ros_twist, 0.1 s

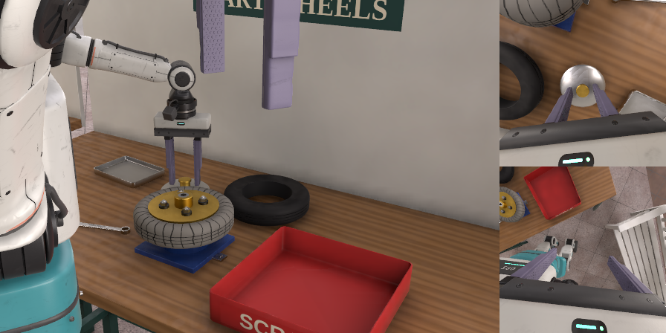R 280 -277 492, 0 0 -100, 0 -100 0, 128. L 482 461 47, 0 0 -100, -86 51 0, 50. Base. Camera 53 -747 620, 41 82 -39, 90 -44 1

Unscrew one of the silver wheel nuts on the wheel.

right_twist: {linear: {x: 0.000, y: 0.000, z: 0.000}, angular: {x: 0.00, y: 0.00, z: 0.00}}
right_gripper: {position: 0.128}
left_twist: {linear: {x: -0.006, y: -0.008, z: 0.089}, angular: {x: 0.00, y: -0.01, z: -0.09}}
left_gripper: {position: 0.050}
cmd_vel: {linear: {x: 0.000, y: 0.000}, angular: {z: 0.00}}
